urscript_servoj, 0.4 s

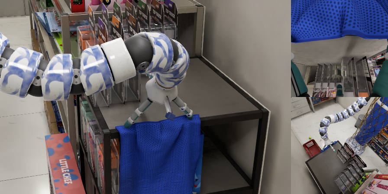R joints -6 9 13 19 62 -34 -139, 729 -64 877, 0 61 -79, -87 39 31, 142, tips 0 -109 127, 96 56 128, -96 55 129. Torso joints 726. Camera 344 -1243 1472, 26 87 -41, 96 -29 1
servoj([-0.0987, 0.1635, 0.2219, 0.3380, 1.0867, -0.6003, -2.4342])
rq_move(0)
set_thumb([0.000, -0.109, 0.127])
set_index([0.096, 0.056, 0.128])
set_middle([-0.096, 0.055, 0.129])
set_torso([0.726])

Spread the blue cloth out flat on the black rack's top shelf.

servoj([-0.0923, 0.1628, 0.2186, 0.3348, 1.0926, -0.5967, -2.4500])
set_thumb([0.000, -0.110, 0.126])
set_index([0.096, 0.052, 0.129])
set_middle([-0.095, 0.055, 0.129])
